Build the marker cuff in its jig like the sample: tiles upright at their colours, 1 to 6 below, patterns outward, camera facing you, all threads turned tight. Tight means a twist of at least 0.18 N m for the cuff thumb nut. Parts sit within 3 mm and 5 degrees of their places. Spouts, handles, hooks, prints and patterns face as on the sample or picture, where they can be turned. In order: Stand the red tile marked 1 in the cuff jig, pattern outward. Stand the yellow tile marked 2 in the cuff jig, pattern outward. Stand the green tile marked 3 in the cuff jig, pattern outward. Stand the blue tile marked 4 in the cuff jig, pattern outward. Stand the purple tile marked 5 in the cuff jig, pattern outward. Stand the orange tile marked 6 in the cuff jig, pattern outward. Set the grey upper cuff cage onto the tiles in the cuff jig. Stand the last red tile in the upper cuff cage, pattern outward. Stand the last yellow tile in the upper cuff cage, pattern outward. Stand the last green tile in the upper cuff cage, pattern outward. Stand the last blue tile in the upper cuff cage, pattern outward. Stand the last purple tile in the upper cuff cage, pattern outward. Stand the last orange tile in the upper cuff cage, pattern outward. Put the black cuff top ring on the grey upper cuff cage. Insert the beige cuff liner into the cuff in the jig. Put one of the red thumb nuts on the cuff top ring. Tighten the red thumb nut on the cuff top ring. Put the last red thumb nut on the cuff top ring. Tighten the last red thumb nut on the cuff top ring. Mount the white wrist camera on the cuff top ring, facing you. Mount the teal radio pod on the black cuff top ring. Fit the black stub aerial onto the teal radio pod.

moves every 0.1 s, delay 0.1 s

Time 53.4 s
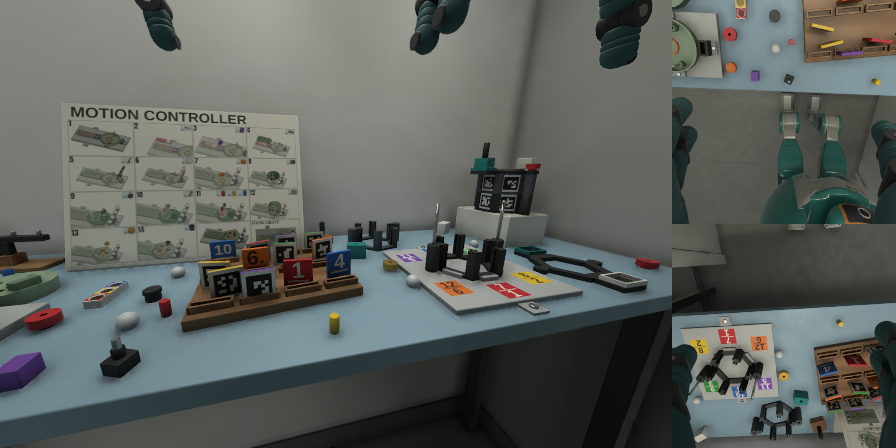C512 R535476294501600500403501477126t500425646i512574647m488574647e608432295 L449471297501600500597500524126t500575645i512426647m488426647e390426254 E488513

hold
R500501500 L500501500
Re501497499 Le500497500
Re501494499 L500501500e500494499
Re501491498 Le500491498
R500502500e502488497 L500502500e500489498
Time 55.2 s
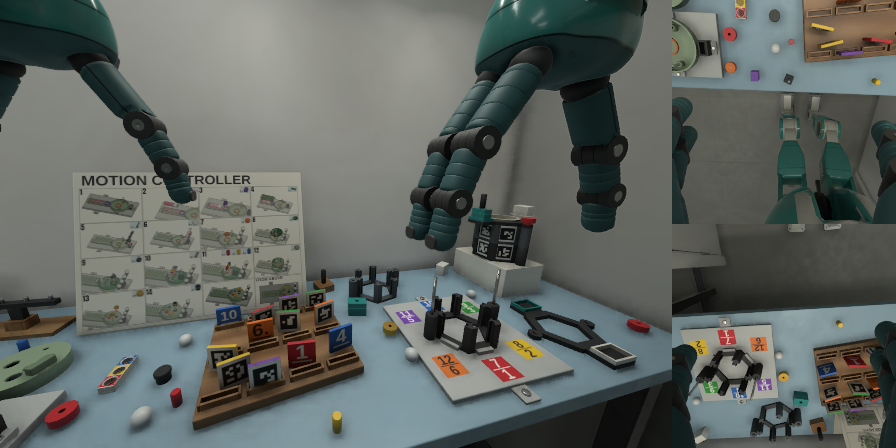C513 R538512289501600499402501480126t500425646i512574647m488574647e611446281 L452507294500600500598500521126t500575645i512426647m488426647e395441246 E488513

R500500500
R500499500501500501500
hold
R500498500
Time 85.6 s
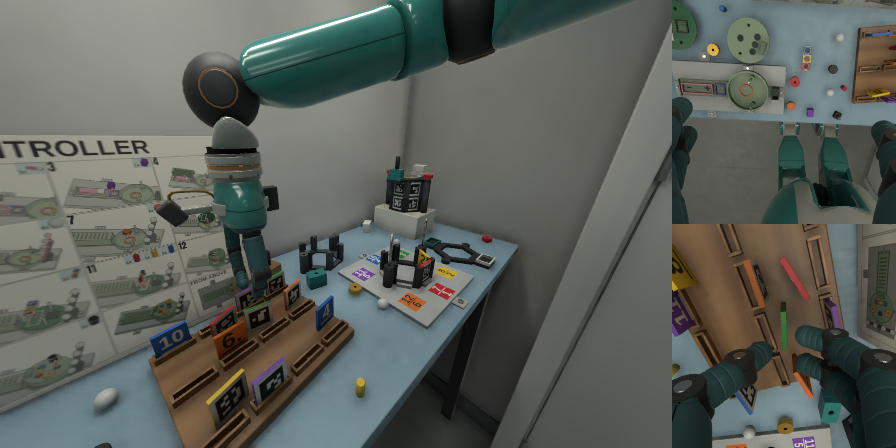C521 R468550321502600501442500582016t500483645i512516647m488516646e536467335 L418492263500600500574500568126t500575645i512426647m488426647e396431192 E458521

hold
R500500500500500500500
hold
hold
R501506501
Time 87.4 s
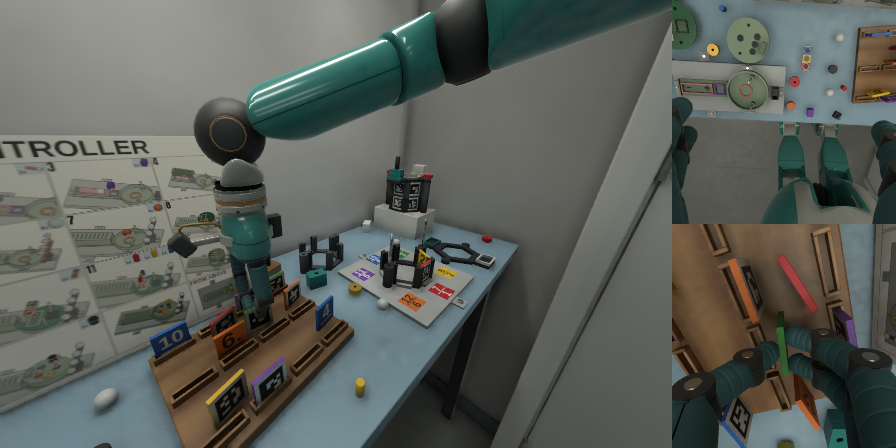C521 R468558322501600501442500582003t500489645i512508646m488510647e536472335 L418491263501600500574500568126t500575645i512426647m488426647e396431192 E458521

Rt500511494i500492496m500491496
Rt500524487i500482491m500483491
Rt500532479i500475486m500477486
Rt500530480m500478487
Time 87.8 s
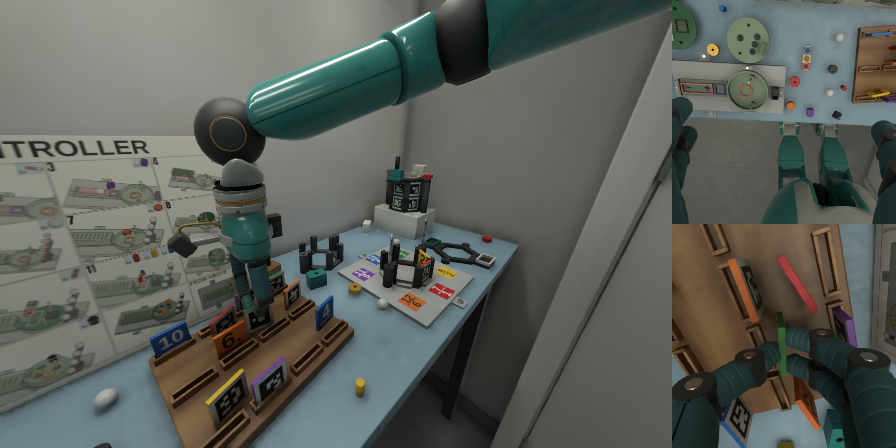C521 R468558322501600501442500582000t500491644i512507646m488507646e536472335 L418491263501600500574500568126t500575645i512426647m488426647e396431192 E458521

Ri500475486m500477487
Rt500529481
hold
hold
R500491500
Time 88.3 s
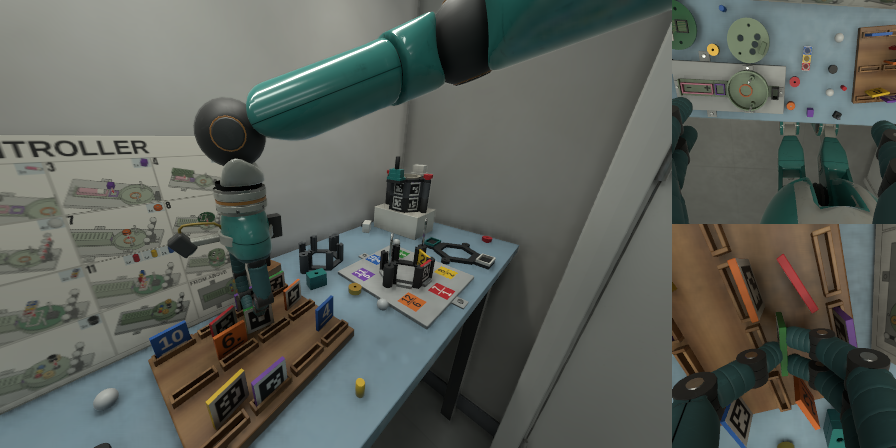C521 R468558322501600501442500582000t500492644i512507646m488507646e536472335 L418491263501600500574500568126t500575645i512426647m488426647e396431192 E458521

R501480501500499501500
R503468503500497501500
R507459504500494500500e512475501
R514457509500488499500e519473501
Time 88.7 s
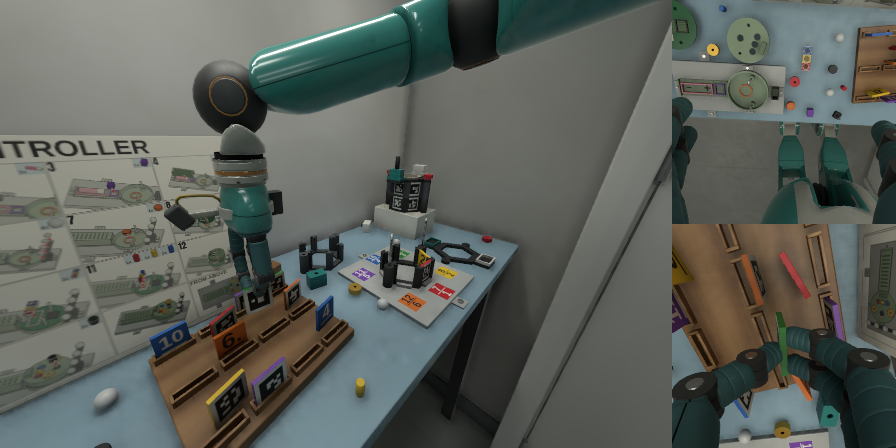C521 R469548322500600501440499580000t500492644i512507646m488507646e538468336 L418491263501600500574500568126t500575645i512426647m488426647e396431192 E458521

R521460514499481500500e527477501
R528466519499475500500e534482501
R533472523499471500500e538486499
R536480525499467500500e540490497
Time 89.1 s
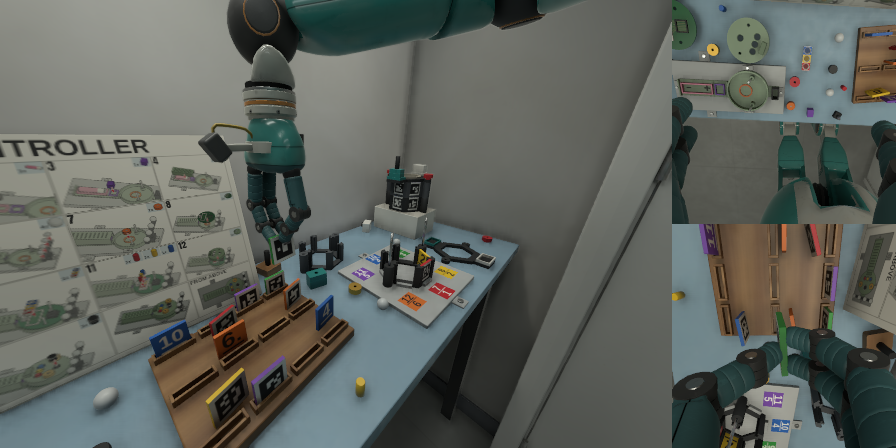C521 R480531329500600500418500557000t500492644i512507646m488507646e550457336 L418491263501600500574499568126t500575645i512426647m488426647e396431192 E458521

R538485527500465501500e541492495
R540492527499464501500e540495493
R540495528499463501500
R540497529500462501500
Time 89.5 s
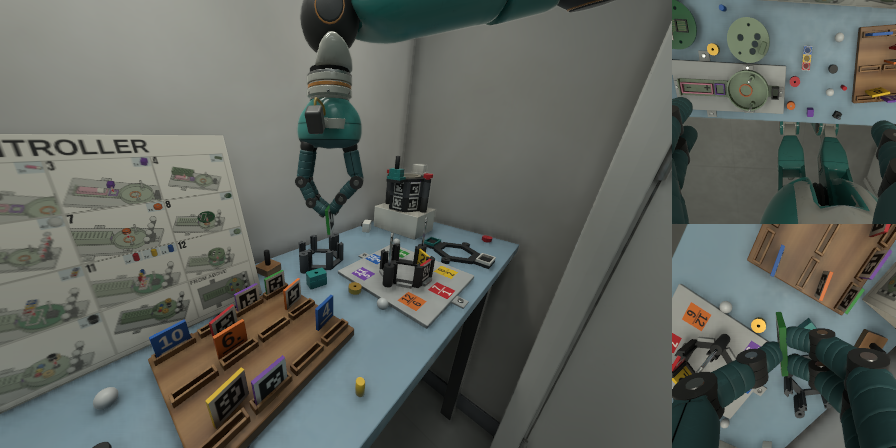C521 R497525341499600497400500508000t500492644i512507646m488507646e568453334 L418491263501600500574499568126t500575645i512426647m488426647e395431192 E458521

R541502528500462501500
R540502529500463501500
R540504529500463501500
R540508528500463502500
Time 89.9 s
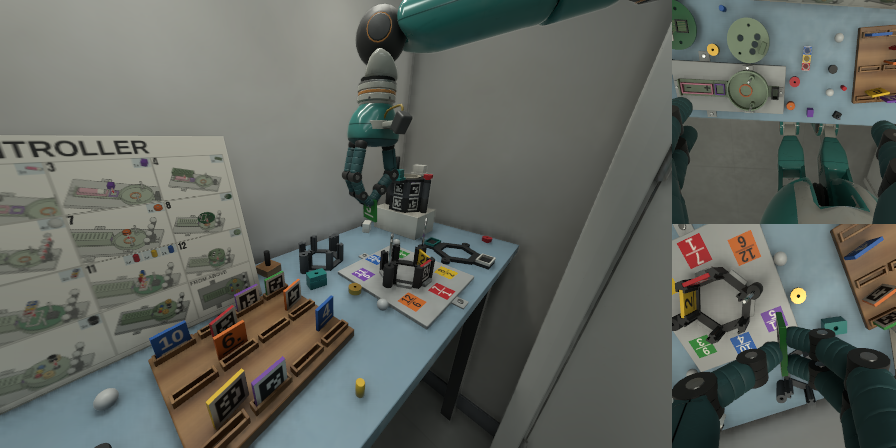C521 R515526354500600496412498453000t500492644i512507646m488507646e582453330 L418491263501600500574500568126t500575645i512426647m488426647e396431192 E458521

R539511528500463502500
R537516527500465502500
R533523524500468502500
R526531519501475501500e502504500
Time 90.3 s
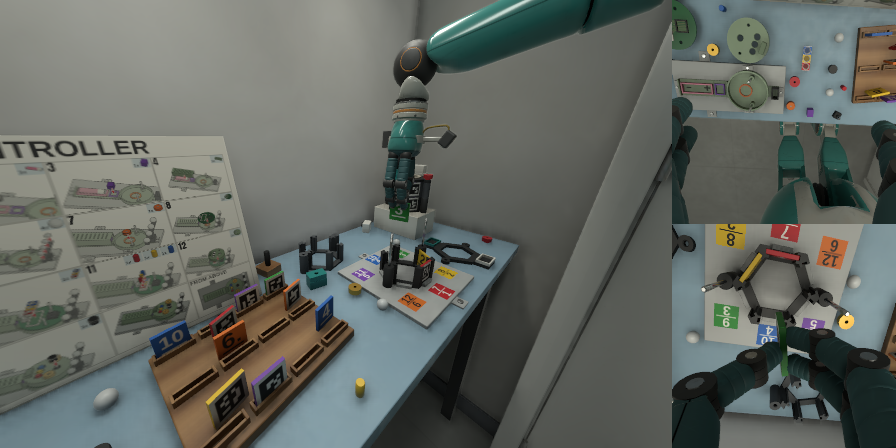C521 R532532366499600494448494415000t500492644i512507646m488507646e591455326 L418491263501600500574500568126t500575645i512426647m488426647e396431192 E458521

R518535513501482501500e499507502
R509529507500490501500t500528482i500474485m500476486
R503521503
R500512500
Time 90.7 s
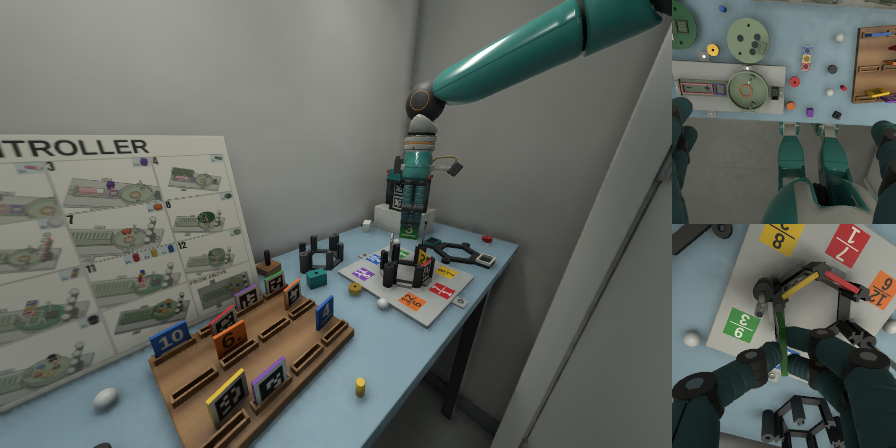C521 R539545370499600493469493405000t500491644i512507646m488507646e591458327 L418491263500600500574500568126t500575645i512426647m488426647e396431192 E458521

hold
hold
hold
R500500500
R500502500498499500500
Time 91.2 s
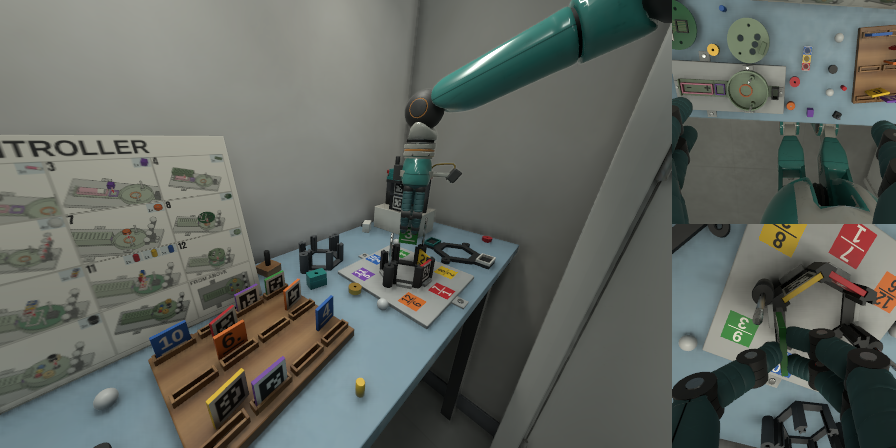C521 R539547370499600493469494405000t500491644i512507646m488507646e590459328 L418491263500600500574500568126t500575645i512426647m488426647e396431192 E458521

R500504500496499501500
R500505500496499501500
R501505500
R500505500
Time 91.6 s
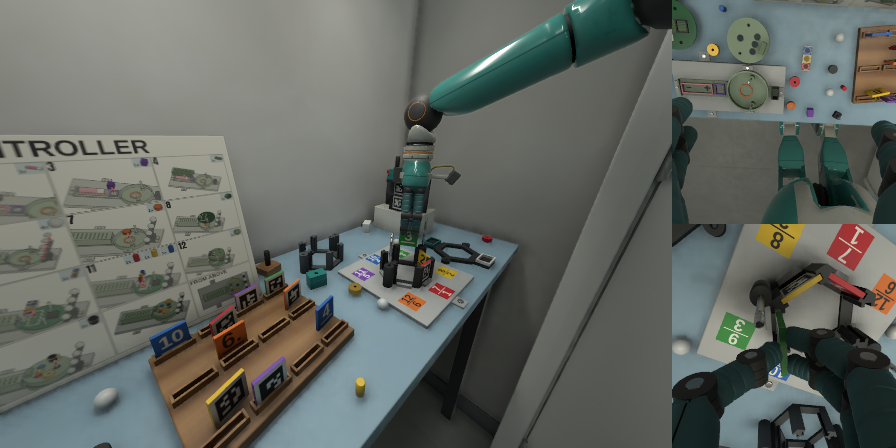C521 R539548370499599489470489405000t500491644i512507646m488507646e589460328 L418491263501600500574500568126t500575645i512426647m488426647e396431192 E458521

R500505500
R500505500
R500505500
R500505500
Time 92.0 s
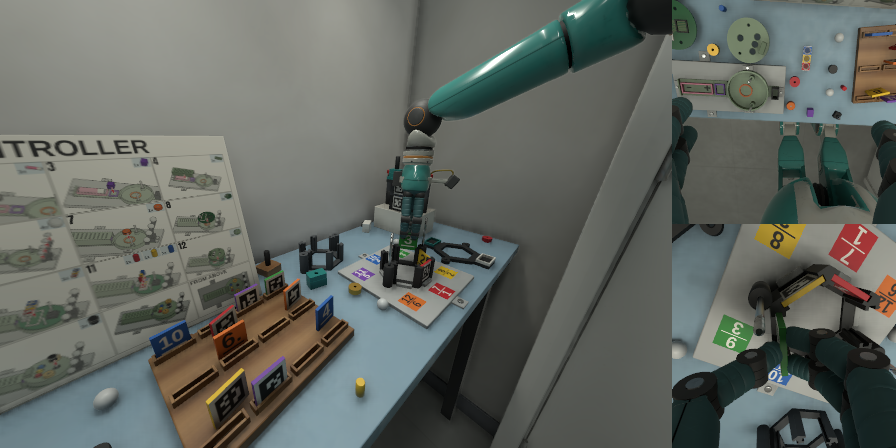C521 R540550370499599489470489405000t500491644i512507646m488507646e589461329 L418491263501600500574500568126t500575645i512426647m488426647e396431192 E458521

R500505500
R500505500
R500505500
R500505500
